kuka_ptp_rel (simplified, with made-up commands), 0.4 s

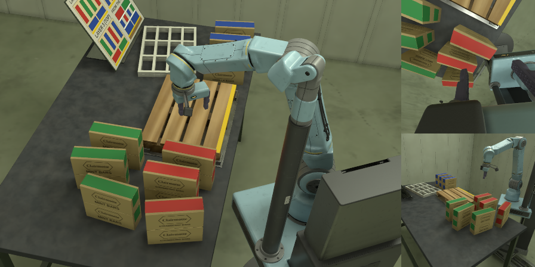R joints -66 12 -17 102 -19 76 23, 331 343 1051, 3 1 -100, 8 -100 0, 72. Torso joints 438. Base. Camera -735 663 2072, 66 -24 -71, -31 -95 3

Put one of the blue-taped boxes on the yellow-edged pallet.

PTP_REL {A1 9.60, A2 -0.60, A3 -1.86, A4 1.13, A5 1.26, A6 -5.85, A7 -18.93}
